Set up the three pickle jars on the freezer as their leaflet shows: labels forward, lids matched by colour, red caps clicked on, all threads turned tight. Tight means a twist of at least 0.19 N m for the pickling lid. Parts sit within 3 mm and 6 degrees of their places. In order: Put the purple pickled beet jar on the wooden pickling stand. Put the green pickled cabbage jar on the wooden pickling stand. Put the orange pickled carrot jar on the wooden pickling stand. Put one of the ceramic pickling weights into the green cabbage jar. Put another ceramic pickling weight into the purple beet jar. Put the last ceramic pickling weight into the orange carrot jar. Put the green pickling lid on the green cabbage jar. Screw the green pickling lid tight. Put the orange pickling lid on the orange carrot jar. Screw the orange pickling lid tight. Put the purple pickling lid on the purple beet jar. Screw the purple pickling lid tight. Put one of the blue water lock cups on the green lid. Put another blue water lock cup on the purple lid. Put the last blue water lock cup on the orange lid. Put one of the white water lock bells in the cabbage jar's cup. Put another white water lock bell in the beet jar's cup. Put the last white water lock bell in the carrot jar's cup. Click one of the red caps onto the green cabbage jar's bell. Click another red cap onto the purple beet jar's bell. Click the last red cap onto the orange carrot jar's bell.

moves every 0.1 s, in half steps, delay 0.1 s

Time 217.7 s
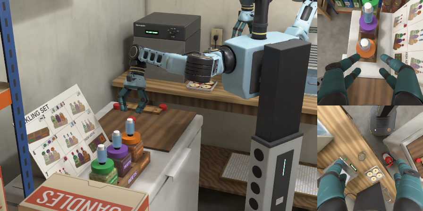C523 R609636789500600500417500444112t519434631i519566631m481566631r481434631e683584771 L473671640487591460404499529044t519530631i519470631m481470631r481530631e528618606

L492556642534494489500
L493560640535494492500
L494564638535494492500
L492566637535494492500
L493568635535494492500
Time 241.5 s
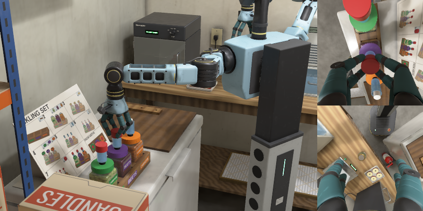C523 R609636789500600500417500444112t519434631i519566631m481566631r481434631e683584771 L463673593500600500415500553021t520519630i519481630m481483630r481518630e539621602

Lt500505500i500495500m500495500r500505500
L502500501t499510501i500490501m500489501r500510501
Lt499508501i500491501m500490501r500510501
Li500494501m500493501r500506501
Li500498500
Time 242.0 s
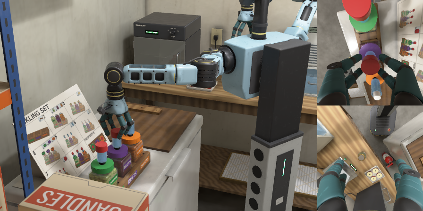C523 R609636789500600500417500444112t519434631i519566631m481566631r481434631e683584771 L463673593500600500415500553040t519528631i519472631m481473631r481528631e539621602

hold
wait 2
L502480501
L502462505500502500500
L501450522500506500500
L497448549499512502500t500501500i500499500m500499500r500501500
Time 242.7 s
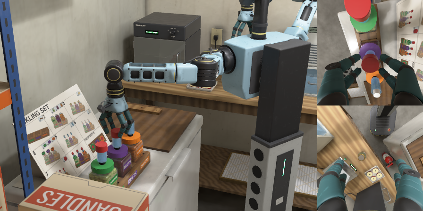C523 R609636789500600500417500444112t519434631i519566631m481566631r481434631e683584771 L463669594500600500416500554042t519529631i519471631m481471631r481529631e539619602

L495460588497518501500
L490476623497524501500e489496504
L488494646497528501500i500499500r500501500e475502506
L486506659499530502500e463506509
L487514661499530502500e454502514
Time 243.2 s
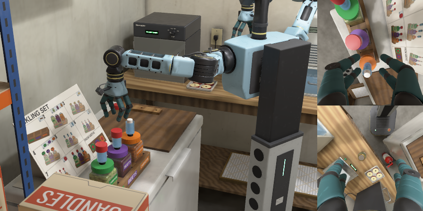C523 R609636789500600500417500444112t519434631i519566631m481566631r481434631e683584771 L460664615498600497425501566043t519530631i519470631m481471631r481530631e535618604

L487520661499530502500e442504520
L488524660501530503500e434510524
L488528660501532503500e423514533
L486532659500532504500e417516541
L486536659500532504500e410522551
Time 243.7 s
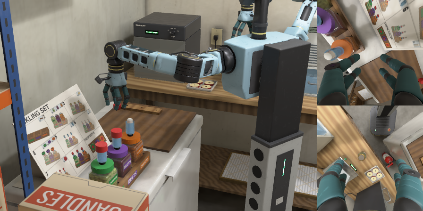C523 R609636789500600500417500444112t519434631i519566631m481566631r481434631e683584771 L457668649496600496441501581044t519530631i519470631m481471631r481530631e520619610

L486538659500530504500
L489540658500530504500
L490544656500530504500
L490546656500530504500
L488548655500532504500
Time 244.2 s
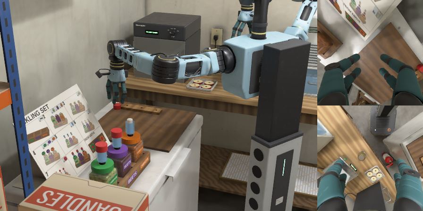C523 R609636790500600500417500444112t519434631i519566631m481566631r481434631e683584771 L453677683493600496461501592044t519530631i519470631m481471631r481530631e501626625

L489550653502532505500
L489554653502532505500
L490556652502530505500
L490558652502530505500
L490560652502530505500e474544633
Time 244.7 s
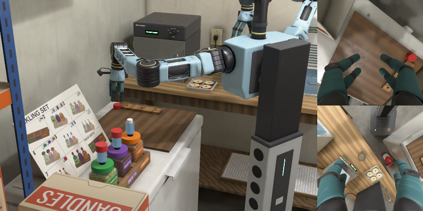C523 R609636790500600500417500444112t519434631i519566631m481566631r481434631e683584771 L450689715490600497483501598044t519530631i519470631m481471631r481530631e488639650

L489564649501532507500e486542639
L488566644501530507500e500538639
L492568637501526507500e512532636
L493570625502520505500e523528632
L494562599
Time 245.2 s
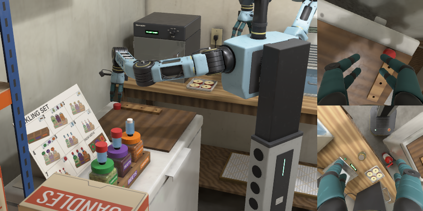C523 R609636790500600500417500444112t519434631i519566631m481566631r481434631e684584771 L447703746488599500504501600044t519530631i519470631m481470631r481530631e488647680

L495550568502506505500
L497532536
L500516513
hold
hold
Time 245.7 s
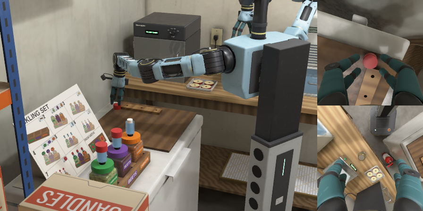C523 R609636790500600500417500444112t519434631i519566631m481566631r481434631e684584771 L446711758487599500507501600044t519530631i519470631m481470631r481530631e491649690

hold
hold
L500510500
L498520499502500501500
L498530499
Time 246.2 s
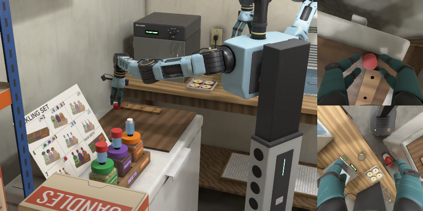C523 R609636790500600500417500444112t519434631i519566631m481566631r481434631e684584771 L446713758486599501507500600044t519530631i519470631m481470631r481530631e491650691

L500532500
L501524498
L503512499
hold
Lt500494500i500506500m500506500r500494500
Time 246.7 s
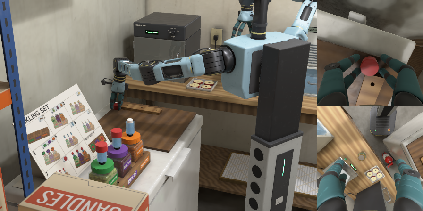C523 R609636790500600500417500444112t519434631i519566631m481566631r481434631e684584771 L445718758486599501507500600044t519530631i519470631m481470631r481530631e492651692

Lt500488500i500512500m500512500r500488500
Lt500488500i500512500m500512500r500488500
hold
Lt500499499i500504498m500505498r500495498
Lt500494497i500512495m500514494r500487495
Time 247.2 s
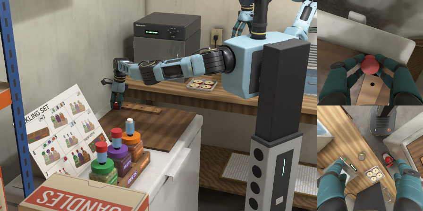C523 R609636790500600500417500444112t519434631i519566631m481566631r481434631e684584771 L445718758486599501507500600022t519519631i519481631m481480631r481520631e492651692

Lt500488494i500520491m500523490r500478490
Lt500488495m500522490
hold
Li500517493
Lt499495499i500510497m500513495r500486495
hold
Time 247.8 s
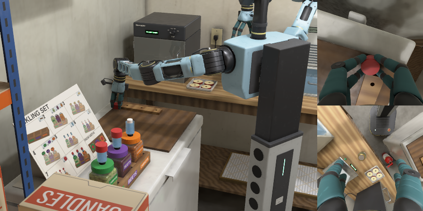C523 R609636790500600500417500444112t519434631i519566631m481566631r481434631e684584771 L445718758486599501507500600015t519516629i519484629m481482630r481519631e492651692

hold
L502478496500498500500i500510496m500514495
L503458493500492500500
L507438470500472500500
L513428442500450500500t500494497i500511495m500515494r500484494
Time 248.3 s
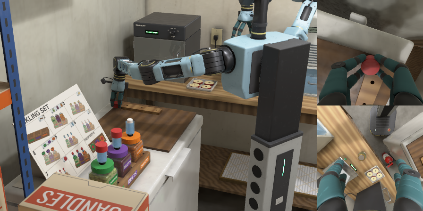C523 R609636790500600500417500444112t519434631i519566631m481566631r481434631e684584771 L446714757486599501505500600016t519517630i519484629m481481630r481520631e491649689

L519424407500426500500t500492497i500514494m500517493r500482493
L525424379500410500500t499491496i500516493m500520491r500480491
L528426363498402499500t499490496i500517493m500521491r500479491
L529430355499398497500
L530434353499398497500r500479491
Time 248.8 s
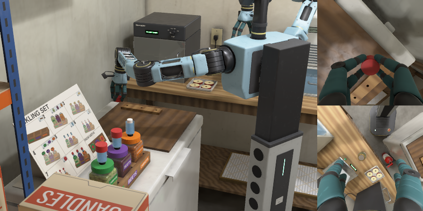C523 R609636789500600500417500444112t519434631i519566631m481566631r481434631e683584771 L450698735486599494449498586015t519516629i519485629m481482630r481519630e486644665

L529438351497396497500
L530440349497396497500
L531440347497396497500
L533442348497396497500
L533442348497396497500
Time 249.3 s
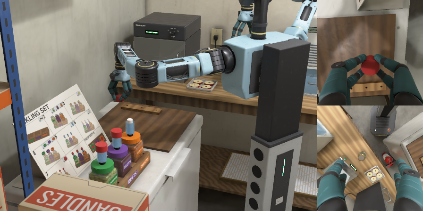C523 R609636790500600500417500444112t519434631i519566631m481566631r481434631e683584771 L456685704494599487404498527015t519516629i519485629m481482630r481519630e492634638

L531444347499398497500
L531446347499398497500
L531448347500396496500e588446410
L532448345500396496500e594454420
L532450345499396497500e602462426
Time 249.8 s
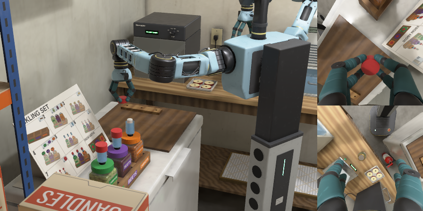C523 R609636789500600500417500444112t519434631i519566631m481566631r481434631e683584771 L463673668506599488415499447015t519516629i519485629m481482630r481519630e510621617

L535452344499396497500e604466438
L535454344499396497500e603470448
L535458344499400497500e598476459
L532462350498416499500e589482469
L530472358498436499500e574490477
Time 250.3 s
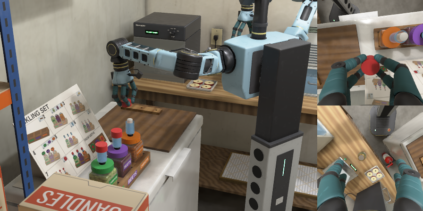C523 R609636789500600500417500444112t519434631i519566631m481566631r481434631e683584771 L469664639513599496467500406015t519516629i519485629m481482630r481519630e532615606

L524486386498460499500
L519502416
L511506452
hold
Lt500493498i500513495m500517493r500482493
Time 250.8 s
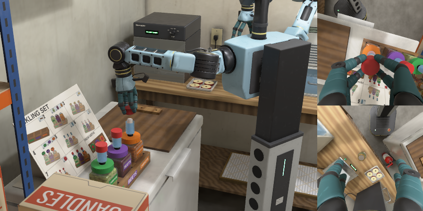C523 R609636789500600500417500444112t519434631i519566631m481566631r481434631e683584771 L473663619514599499489500401015t519516629i519485629m481482630r481519630e540614603

Lt500495499i500509497m500513495r500486495
hold
Lt499495498i500510496
L502506501
L501520503
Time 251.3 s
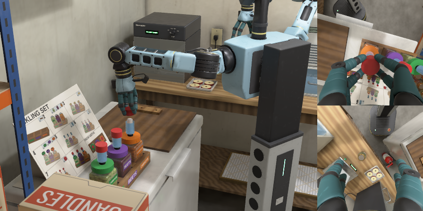C523 R609636789500600500417500444112t519434631i519566631m481566631r481434631e683584771 L473663619514599498489500401016t519516629i519484629m481482630r481520630e540614603

L501532503
L501538503501500503500
L501536503
L502532501t500494498i500511496m500515494r500484494
L503528499500500500500i500510496m500514495r500485495
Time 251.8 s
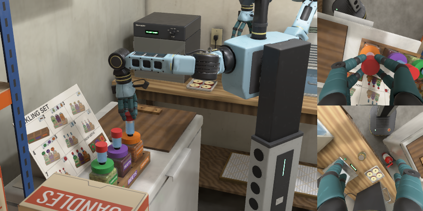C523 R609636789500600500417500444112t519434631i519566631m481566631r481434631e683584771 L473670619514599498489500401016t519517629i519484629m481482630r481520630e540616603

L503524499
L502522501
L502520501i500511495m500515494r500484494
L502522501t499492497i500513494m500517493r500482493
Lt499491497i500515494m500519493r500479492
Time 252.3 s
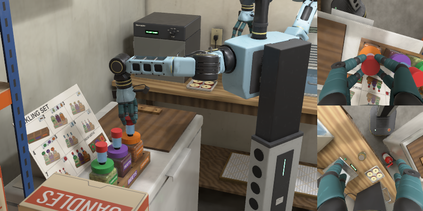C523 R609636790500600500417500444112t519434631i519566631m481566631r481434631e683584771 L473674619513599498489500401015t519516629i519485628m481483629r481520630e540616603

L501514498t499490496i500516493m500520492r500478491
L501504498
L501494498e498506499
L501484498
L503482499
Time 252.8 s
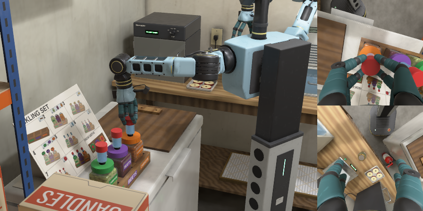C523 R609636789500600500417500444112t519434631i519566631m481566631r481434631e683584771 L473673619513599498489500401015t519516629i519485628m481482630r481520630e540617603

L504484500t499493498i500512496m500516494r500482494
L506490501t499495499i500509497m500513496r500486496
hold
Lr500485495
Lt500493498i500511496m500515495r500484495
Lt500494498i500510496m500514495r500485495
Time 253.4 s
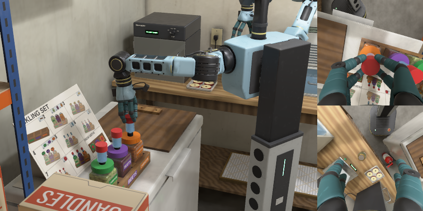C523 R609636789500600500417500444112t519434631i519566631m481566631r481434631e683584771 L473671619513599498489500401016t519517630i519485629m481482630r481520630e540616603

L504504502
L504510502
L504512500
L503510499r500484495
Lt499498499i500505498m500509497r500490497
